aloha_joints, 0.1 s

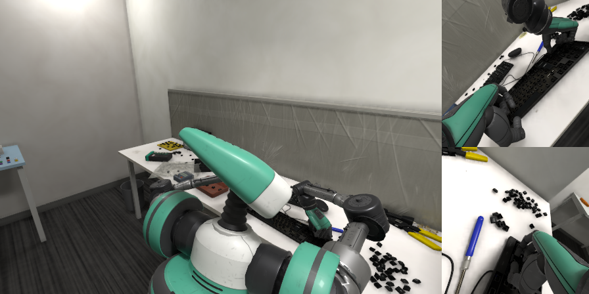R joints 122 14 -116 73 97 -102 159, 598 -117 17, 6 9 -99, -27 -96 -10, 4, tips 17 33 106, 18 59 107, 7 45 65, -10 42 57, -22 41 52. L joints 84 60 -59 121 64 -73 34, 547 148 80, 0 -1 -100, -91 41 -1, 10, tips 18 -29 107, 18 -65 108, 7 -43 74, -10 -40 66, -21 -39 60. Torso joints 107. Base. Camera -285 -267 702, 76 57 -33, 60 -80 -1
[1.459, 1.039, -1.022, 2.120, 1.110, -1.272, 0.602, 0.10, 0.018, -0.029, 0.107, 0.018, -0.065, 0.108, 0.007, -0.043, 0.074, -0.010, -0.040, 0.066, -0.021, -0.039, 0.060, 2.132, 0.239, -2.030, 1.266, 1.700, -1.773, 2.784, 0.04, 0.017, 0.033, 0.106, 0.018, 0.059, 0.107, 0.007, 0.045, 0.065, -0.010, 0.042, 0.057, -0.022, 0.041, 0.052, 0.107, 0.000, 0.000, 0.000]

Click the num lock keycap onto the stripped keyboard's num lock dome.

[1.460, 1.038, -1.022, 2.119, 1.111, -1.273, 0.601, 0.10, 0.018, -0.029, 0.107, 0.018, -0.064, 0.108, 0.007, -0.044, 0.073, -0.010, -0.040, 0.065, -0.021, -0.039, 0.060, 2.127, 0.237, -2.031, 1.265, 1.698, -1.771, 2.785, 0.00, 0.018, 0.035, 0.105, 0.020, 0.054, 0.105, 0.007, 0.044, 0.065, -0.010, 0.043, 0.057, -0.021, 0.041, 0.052, 0.107, 0.000, 0.000, 0.000]
